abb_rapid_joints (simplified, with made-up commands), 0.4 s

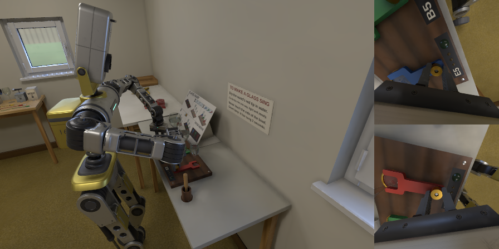R joints 74 9 -107 94 72 -73 -38, 353 22 51, 0 0 -100, -78 -62 0, 26. L joints 68 80 -107 126 -119 62 -63, 276 321 51, 0 0 -100, -90 44 0, 27. Torso joints 462. Base. Camera 324 -833 746, 10 88 -46, 99 -14 -5
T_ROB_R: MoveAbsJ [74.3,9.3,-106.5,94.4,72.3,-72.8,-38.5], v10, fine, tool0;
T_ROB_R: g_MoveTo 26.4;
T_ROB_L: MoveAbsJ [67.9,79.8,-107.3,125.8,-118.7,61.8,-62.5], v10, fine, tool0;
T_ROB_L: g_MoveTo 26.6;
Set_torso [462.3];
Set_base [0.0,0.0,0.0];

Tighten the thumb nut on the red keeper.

T_ROB_R: MoveAbsJ [70.4,10.5,-101.9,94.5,69.1,-76.8,11.9], v50, fine, tool0;
T_ROB_R: g_MoveTo 14.8;
T_ROB_L: MoveAbsJ [69.3,79.5,-108.5,125.5,-118.2,61.8,-111.2], v20, fine, tool0;
T_ROB_L: g_MoveTo 14.9;
Set_base [0.0,-0.1,0.0];
